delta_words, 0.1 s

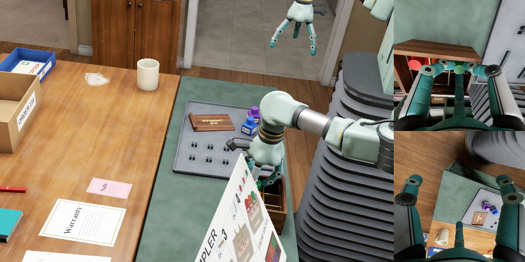R 402 614 1496, 0 100 0, -25 0 -97, 142, tips 0 -82 147, 71 41 147, -71 41 147. L 234 769 913, -3 100 5, -51 -6 86, 17, tips 0 16 146, 15 -8 146, -14 -8 146. Base. Camera 1635, 5 56 82, 100 -10 0

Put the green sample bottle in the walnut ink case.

R right 0 L down 1 tipaway 0 close 15t500485492i480510488m521511487 B500500500
